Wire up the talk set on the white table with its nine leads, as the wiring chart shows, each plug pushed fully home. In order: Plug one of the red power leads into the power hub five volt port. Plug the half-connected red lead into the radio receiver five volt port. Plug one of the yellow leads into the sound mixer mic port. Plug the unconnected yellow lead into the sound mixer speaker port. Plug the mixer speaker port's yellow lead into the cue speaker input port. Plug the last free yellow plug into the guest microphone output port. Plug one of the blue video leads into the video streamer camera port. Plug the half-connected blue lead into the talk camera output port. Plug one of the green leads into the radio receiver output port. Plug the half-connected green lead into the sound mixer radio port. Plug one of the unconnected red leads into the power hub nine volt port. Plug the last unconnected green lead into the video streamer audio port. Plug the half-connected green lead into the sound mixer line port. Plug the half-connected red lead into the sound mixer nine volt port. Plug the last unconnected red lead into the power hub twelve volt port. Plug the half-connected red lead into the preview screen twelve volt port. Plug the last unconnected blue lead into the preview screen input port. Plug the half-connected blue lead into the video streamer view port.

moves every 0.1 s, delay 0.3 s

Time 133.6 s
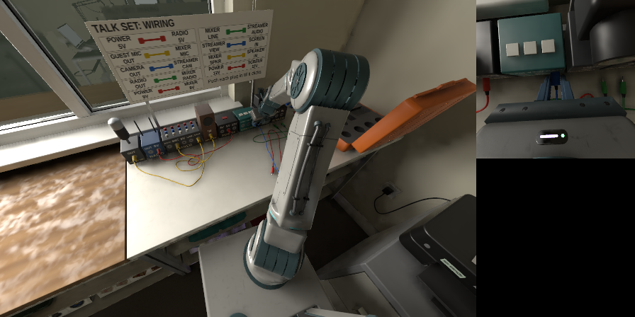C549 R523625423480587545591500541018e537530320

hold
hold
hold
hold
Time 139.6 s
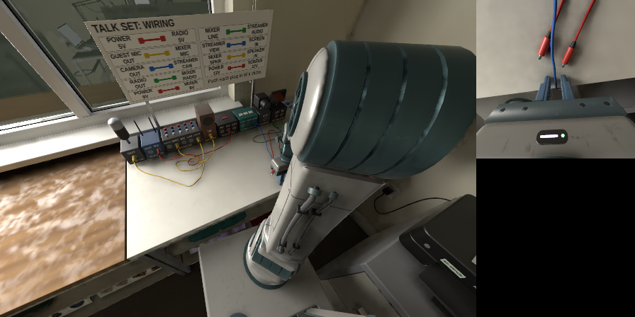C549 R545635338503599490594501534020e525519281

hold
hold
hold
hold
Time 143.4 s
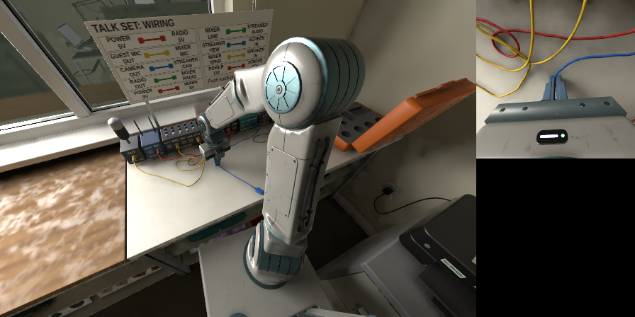C549 R476634361496600505583500556002e522523303

R500500500500500500515
hold
hold
hold
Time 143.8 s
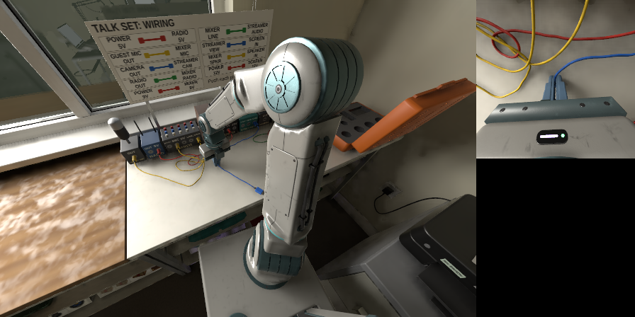C549 R476634362496600505583500556002e522523304

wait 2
R500498500
R500488500
R500475500
R502461499501503500500
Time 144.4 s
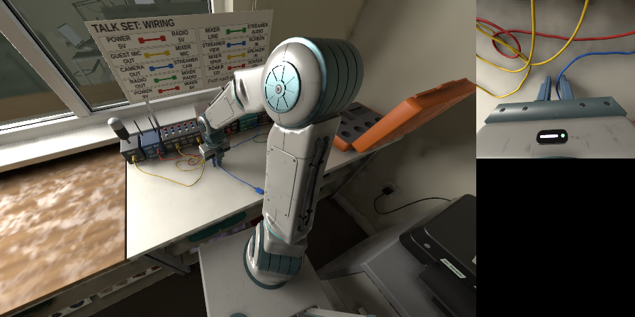C549 R476634362496600505583500556017e522523304

R504456497502508500500
R509469493503518501500
R514488490503526502500
R517499488504530502500
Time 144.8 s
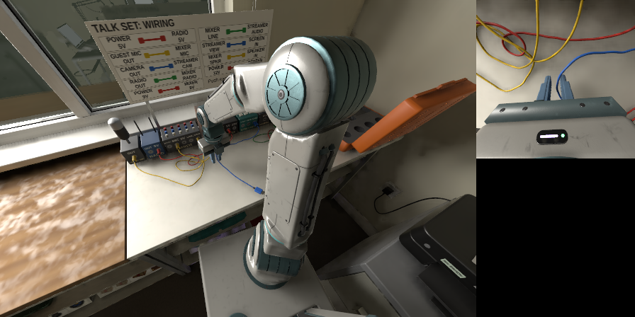C549 R477625361496600506583500555017e522521296

R518501488505531501500
R517501488505531500500
R517501488505531500500
R517501487505530500500
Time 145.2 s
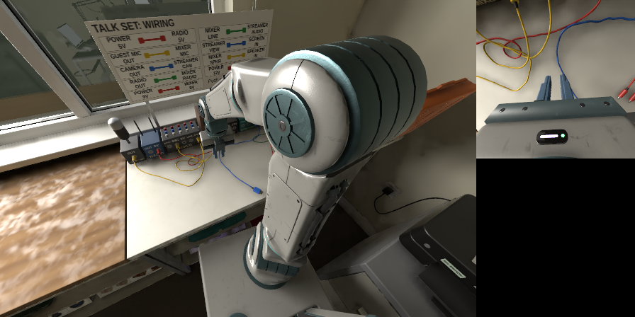C549 R481617358497599512597500526017e520519281

R517500487505530499500
R517500488505530498500e487503477
R517500488504531498500e485504480
R517501487504531497500e484504483
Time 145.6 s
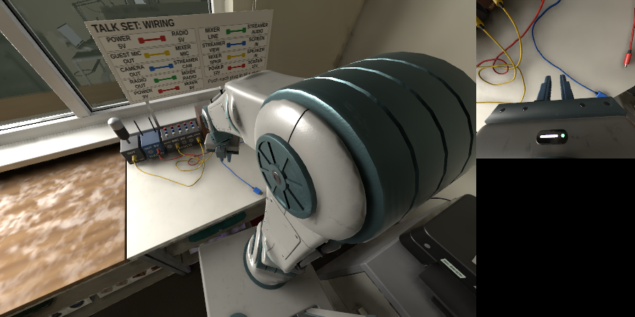C549 R488617353503598520598500482017e517519270

R517501488504531497500e484505485
R517501488504530496500
R517500488503531496500
R517500488503531496500
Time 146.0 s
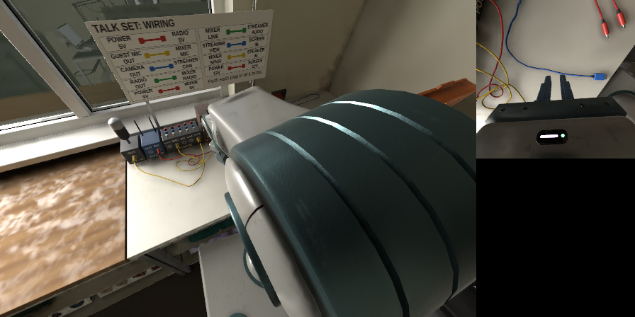C549 R495618348515596522582500442017e511521261

R517500488502531496500
R517501488502530495500
R517501488501530495500
R517500487501531495500
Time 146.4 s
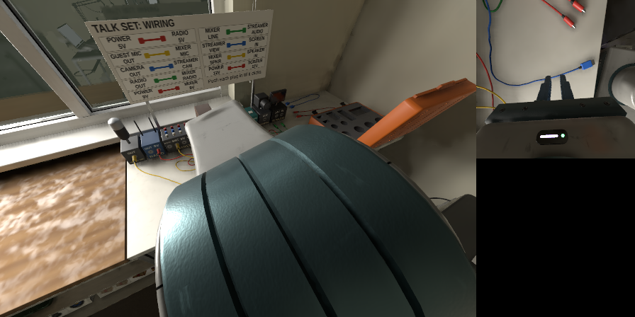C549 R502618343529594517549500413017e505523257

R517500487500531495500e482504509
R517500488500530495500
R517501488499530495500
R517500488498530495500
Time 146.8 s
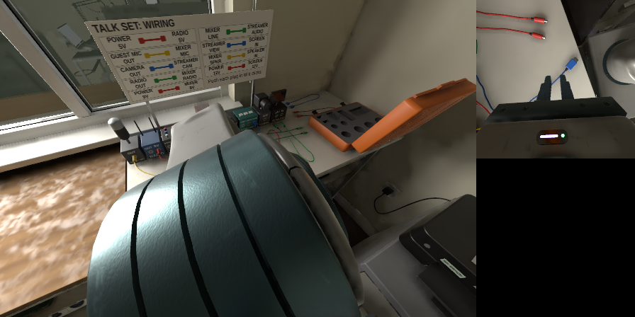C549 R509618338540592503508500400017e498524258

R516500488498529496500
R512500490499523497500
R509501493499517498500
R505500497499509498500
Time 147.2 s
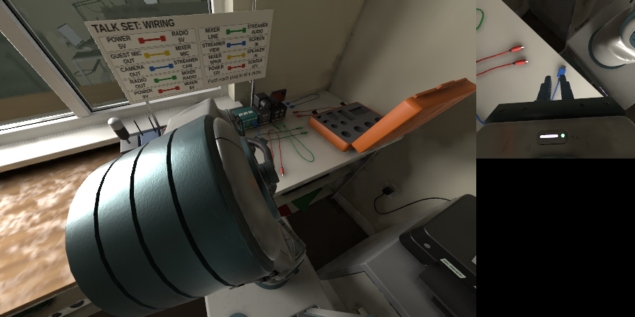C549 R516619333544589484465500406017e492525264

R502500499
hold
hold
R496505499500504501509
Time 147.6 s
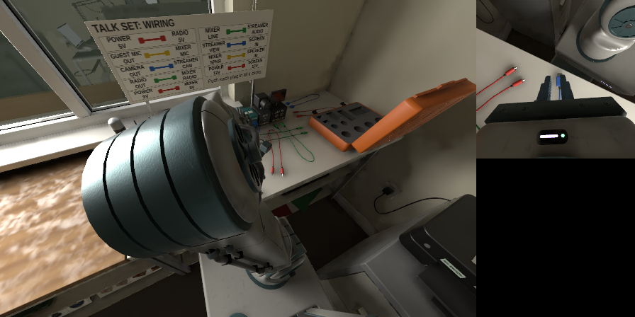C549 R520619330541587472442501418017e490525269

R492513498499508501500
R493526498499507501500
R496535499
R499532499501501500500
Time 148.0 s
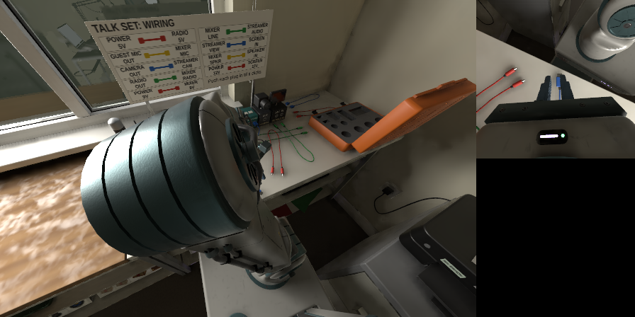C549 R520619329541587471441501419026e490525270

R500522500
R500511500
hold
hold
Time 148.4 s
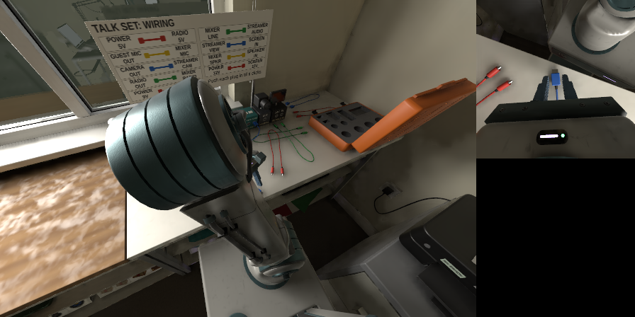C549 R518631329538586467436499424026e487526279

hold
R500500500500500500474
hold
hold
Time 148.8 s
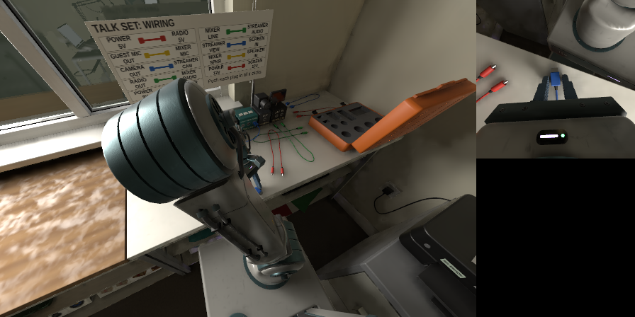C549 R518634329538587468436500423026e485527280

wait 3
R500498500
R500487500
R500473500
R501456501
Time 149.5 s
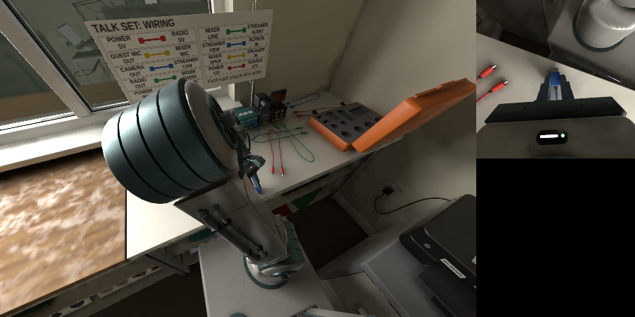C549 R518634329538587468436500423018e485527280

R501444501499500500500
R501437502499499500500
R502438505499497499500
R504449515499488499500
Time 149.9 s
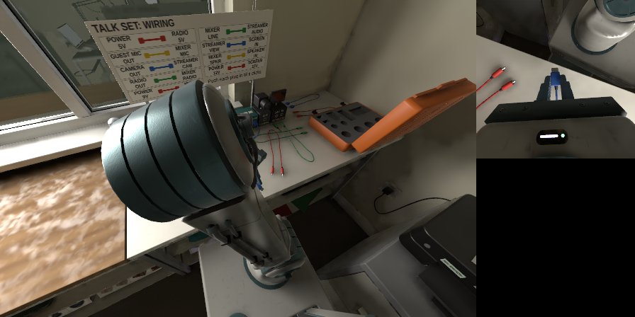C549 R518624329538587468436500423018e490525274

R507464527499478499500
R509485536499471500500
R510501540500468500500
R509510541501467500500
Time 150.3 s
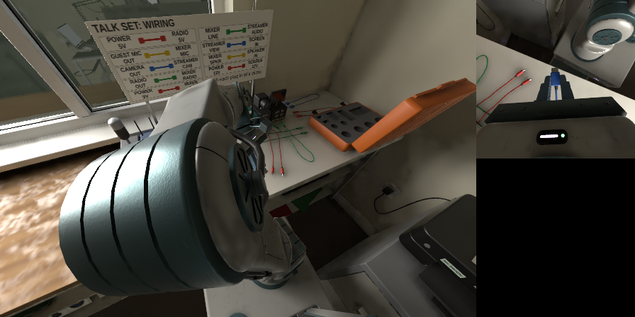C549 R518600332540587471441500419018e491526264

R509512541501467500500
R508512541501467500500
R509511541500467501500
R509511541500467501500
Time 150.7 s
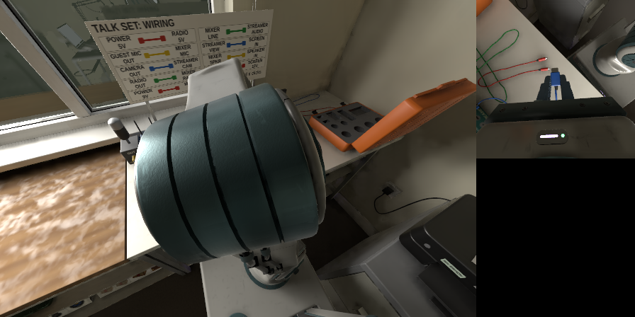C549 R522598347549587489480499402018e501522269

R509511541501466500500
R508512541501466500500
R508511540501467500500
R509511541501467501500
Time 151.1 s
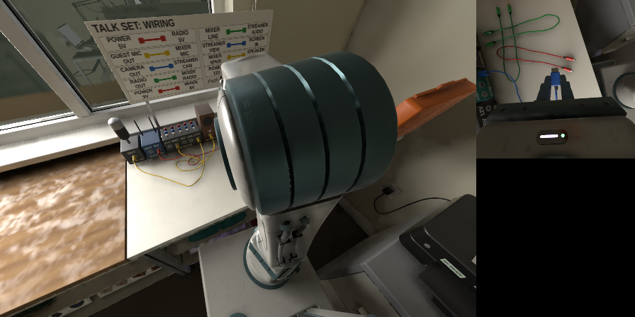C549 R526602363548587511525499403018e511520275

R509511540501467501500
R509511540501467500500
R509511541501467500500
R509511541501467501500e539506527
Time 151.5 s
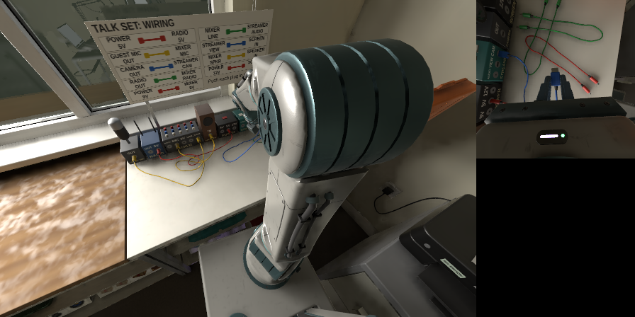C549 R530607380537587532566499425018e519519282

R509510541501467501500e547509529
R510510540501467500500e556515531
R509510540501467500500
R509511540501467501500
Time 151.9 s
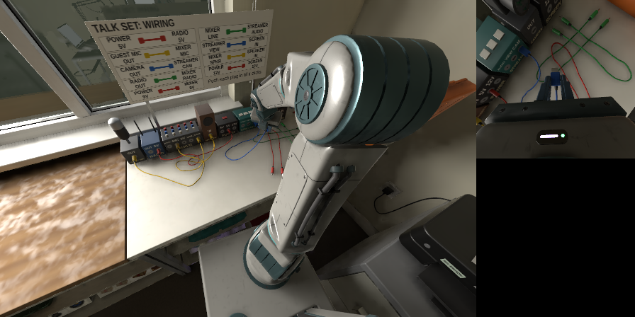C549 R533611396518587545593500463018e532520292

R509511540501468501500
R507513536501472500500
R505516530501477500500
R501519520501486500500
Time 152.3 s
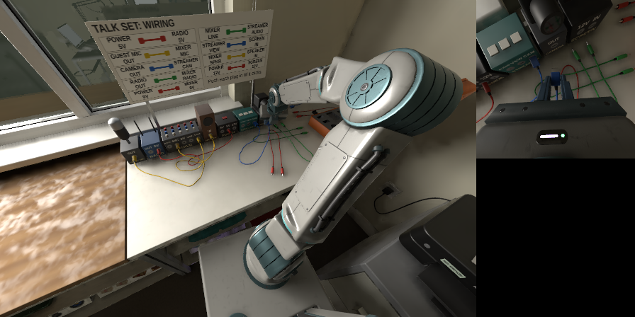C549 R537616413496587549600500509018e557529306

R500519511500494500500
R498512504
hold
hold
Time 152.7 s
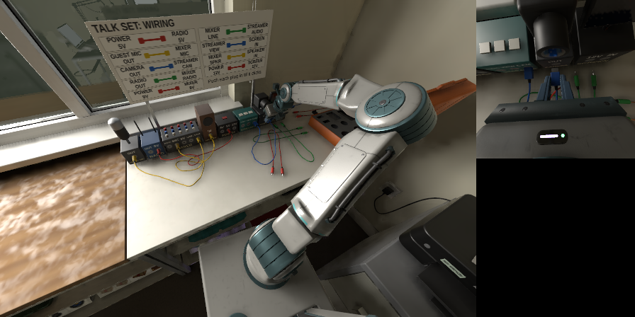C549 R539622425480587545592501540018e575545318

hold
R501500501501500500500
R501500502501499500500
R500500504
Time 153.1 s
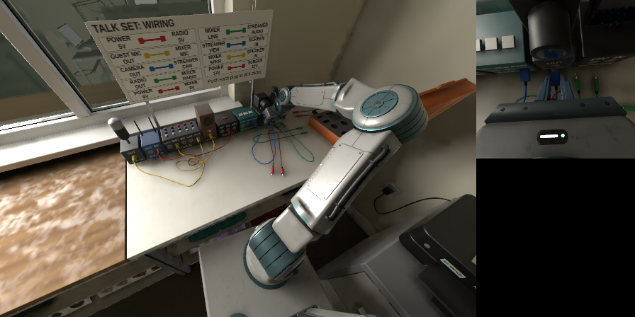C549 R539625426479587545591500541018e575546320

R499499505
R497500505
R497500505
R497500507
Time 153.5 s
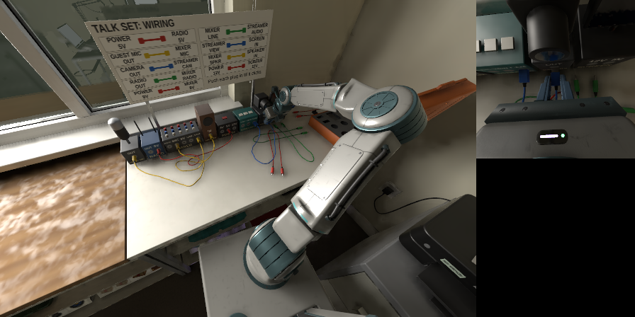C549 R539625427479587545591500542018e576547321

R497500508501500500500
R497500508
R497500509
hold
